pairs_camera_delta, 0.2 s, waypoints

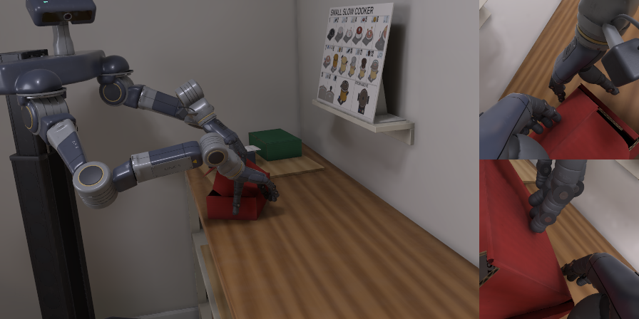R 36 124 1409, 11 91 39, 79 -32 53, 96, tips 15 -12 123, 21 106 124, 4 106 125, -12 107 122, -28 104 102. L -47 18 1474, 1 95 30, -92 -11 38, 75, tips 14 -5 125, 21 -95 126, 4 -95 125, -13 -93 121, -28 -95 107. Base. Camera 1421, -6 -96 -28

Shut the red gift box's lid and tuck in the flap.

R: position x=+0 y=+0 z=+0 thumb thumb_x=+0 thumb_y=+1 thumb_z=+0 index index_x=+0 index_y=-1 index_z=+1 middle middle_x=+0 middle_y=-1 middle_z=+0 ring ring_x=+0 ring_y=-1 ring_z=+1 little little_x=+0 little_y=+0 little_z=+0 | L: position x=+1 y=+0 z=+0 rotation rx=-0.1 ry=+0.0 rz=-0.1 grip=-18 thumb thumb_x=+1 thumb_y=-5 thumb_z=+0 index index_x=+0 index_y=+2 index_z=+0 middle middle_x=+0 middle_y=+2 middle_z=+0 ring ring_x=+0 ring_y=+1 ring_z=+0 little little_x=+0 little_y=+3 little_z=+1 | base forward=+0 left=+0 turn_left=+0.0
